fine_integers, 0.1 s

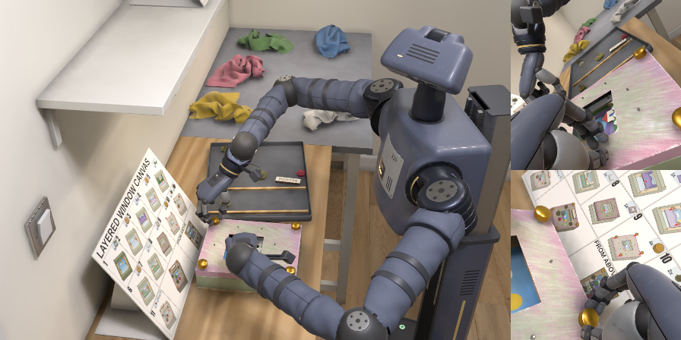R 546 -132 84, 1 0 -100, 92 38 1, 16, tips 14 29 124, 23 61 126, 9 61 125, -10 40 61, -21 40 55. L 469 55 86, -1 -27 -96, 8 96 -27, 3, tips 15 -39 124, 23 -57 126, 6 -56 126, -10 -40 67, -22 -39 60. Base. Camera 554 1149 1165, -8 -81 -59, -99 11 -2
54635,-13206,8401,17461,26049,88,1632,1417,2948,12424,2309,6092,12553,912,6068,12482,-963,4032,6111,-2069,4001,5527,46941,5479,8563,-1288,-31077,4222,278,1516,-3861,12378,2331,-5655,12560,631,-5623,12556,-984,-4017,6653,-2157,-3939,5962,0,0,0

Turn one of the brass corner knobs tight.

54716,-13120,8277,18068,25723,13,116,1917,6548,10824,2109,4192,11853,512,4368,11682,-963,4032,5811,-2069,4001,5327,46860,5669,7026,-1316,-30996,4138,2460,1397,-1730,12742,2288,-5613,12542,628,-5615,12557,-985,-4019,6688,-2120,-3964,5971,0,2,-1
